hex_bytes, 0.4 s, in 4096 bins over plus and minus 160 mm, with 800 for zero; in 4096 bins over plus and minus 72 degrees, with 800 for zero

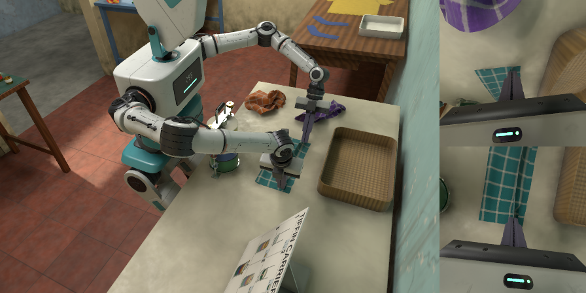R 167 829 717, 12 96 25, 91 0 -42, 2. L 297 829 952, -20 87 -45, 91 -1 -42, 2. Base. Camera 855, -4 66 75, 100 6 0

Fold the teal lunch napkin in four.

81A7DD7AB80980A803FFF7D67D47A2800800800FFF800800800
